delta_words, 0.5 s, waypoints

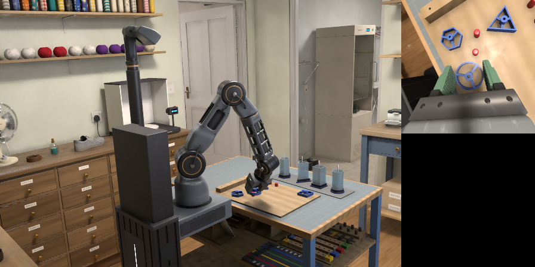R 206 626 1621, -24 76 60, 93 0 37, 56. Base. Camera 695, -1 22 98, 100 6 0

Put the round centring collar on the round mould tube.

R right 175 up 69 away 26 cw 33 close 6 B500500500
